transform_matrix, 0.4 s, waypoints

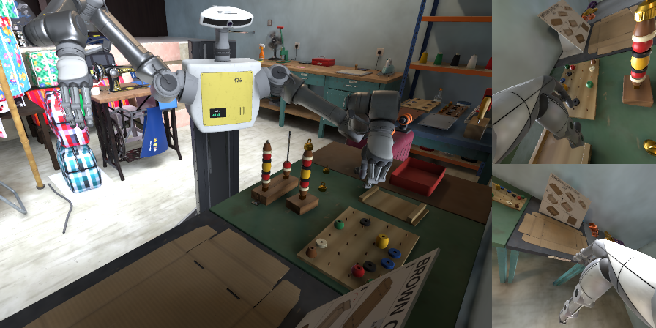R 424 -472 1079, 0 0 -100, 100 0 0, 104, tips 9 -10 133, 25 112 135, 7 113 135, -11 113 131. L 693 235 893, -9 -9 -99, -87 50 3, 20, tips 15 -25 122, 17 -76 123, 7 -47 80, -11 -43 71. Base. Camera 1252 -339 1305, -84 31 -44, 34 94 1
right matrix: 0.000 1.000 -0.002 0.424 1.000 0.000 0.000 -0.472 0.000 -0.002 -1.000 1.079; gripper: 0.104; thumb: 0.009 -0.010 0.133; index: 0.025 0.112 0.135; middle: 0.007 0.113 0.135; ring: -0.011 0.113 0.131
left matrix: -0.490 -0.867 -0.088 0.693 -0.864 0.497 -0.085 0.235 0.118 0.034 -0.992 0.893; gripper: 0.020; thumb: 0.015 -0.025 0.122; index: 0.017 -0.076 0.123; middle: 0.007 -0.047 0.080; ring: -0.011 -0.043 0.071
base: 0.000 0.000 0.000

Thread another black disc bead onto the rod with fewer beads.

right matrix: 0.000 1.000 -0.003 0.424 1.000 0.000 0.002 -0.473 0.002 -0.003 -1.000 1.079
left matrix: -0.339 -0.941 -0.006 0.769 -0.941 0.339 -0.006 0.216 0.008 0.003 -1.000 0.864; thumb: 0.015 -0.024 0.122; index: 0.017 -0.077 0.123
